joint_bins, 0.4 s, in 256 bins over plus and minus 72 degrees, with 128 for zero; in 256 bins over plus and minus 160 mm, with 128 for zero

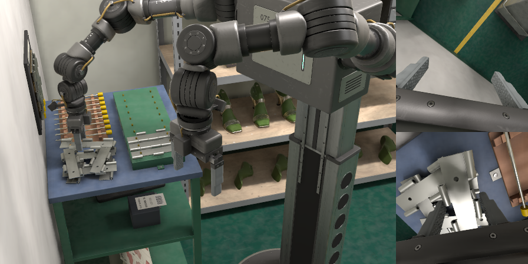R joints 76 59 -112 68 -55 5 -37, 479 -580 73, 1 0 -100, -66 -76 0, 60. L joints 121 14 -123 79 -72 35 151, 601 185 415, 0 0 -100, 0 100 0, 110. Torso joints 883. Base. Camera 1184 882 1105, -54 -64 -54, -75 66 -2

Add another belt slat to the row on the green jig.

120 144 138 157 125 113 204 110 128 128 128 128 128 128 128 255 127 128 128 128
